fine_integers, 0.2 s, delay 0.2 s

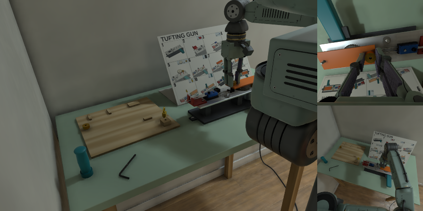R 583 -298 116, 0 0 -100, 31 95 0, 24. Base. Camera 58 382 457, 75 -48 -46, -58 -81 -9
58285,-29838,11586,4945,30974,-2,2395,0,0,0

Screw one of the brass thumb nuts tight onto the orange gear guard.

58270,-29694,11582,16963,26435,0,20,-4,-4,1
